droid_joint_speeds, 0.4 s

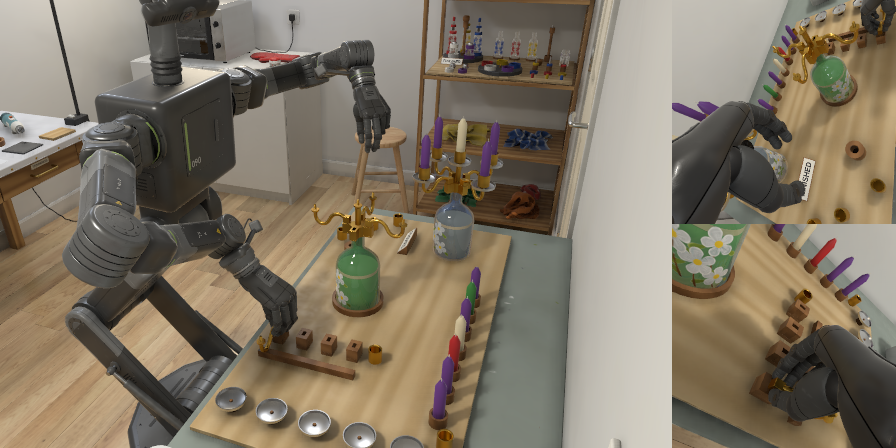R joints 89 55 -126 138 19 -72 105, 341 -195 817, 0 0 -100, 100 0 0, 7, tips 15 34 125, 21 58 126, 4 55 126, -13 54 122, -28 56 109. L joints 76 77 -54 123 101 -72 -4, 379 257 1056, 0 0 -100, -64 76 0, 47, tips 14 -16 124, 24 -78 125, 6 -77 125, -10 -40 66, -21 -39 60. Torso joints 286. Base. Camera 805 -1046 1571, -32 82 -48, 93 36 -2

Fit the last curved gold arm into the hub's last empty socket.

[-0.04, 0.03, 0.07, 0.01, 0.02, -0.02, -0.05, 1.00, 0.002, 0.034, -0.017, -0.002, -0.022, -0.009, 0.001, -0.009, -0.004, 0.002, -0.004, -0.003, 0.000, 0.000, 0.000, 0.00, 0.00, 0.00, 0.00, 0.00, 0.00, 0.00, 0.52, 0.000, 0.000, 0.000, 0.000, 0.000, 0.000, 0.000, 0.000, 0.000, 0.000, 0.000, 0.000, 0.000, 0.000, 0.000, 0.001, 0.000, 0.000, 0.000]
